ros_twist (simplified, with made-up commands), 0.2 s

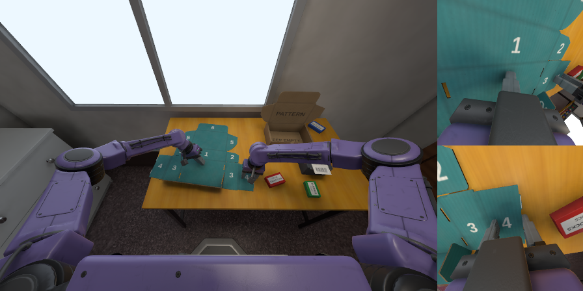R 459 -154 774, 1 5 -100, -15 -99 -5, 51. L 542 90 775, -7 -49 -87, -14 -85 50, 0. Base. Head 0 52. Camera 120 0 1459, 62 0 -78, 0 -100 0

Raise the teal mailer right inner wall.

right_twist: {linear: {x: 0.001, y: 0.007, z: 0.044}, angular: {x: 0.00, y: 0.00, z: 0.00}}
right_gripper: {position: 0.050}
left_twist: {linear: {x: 0.000, y: 0.000, z: 0.000}, angular: {x: 0.00, y: 0.00, z: 0.00}}
left_gripper: {position: 0.000}
cmd_vel: {linear: {x: 0.000, y: 0.000}, angular: {z: 0.00}}
head: {pan: 0.00, tilt: 0.00}
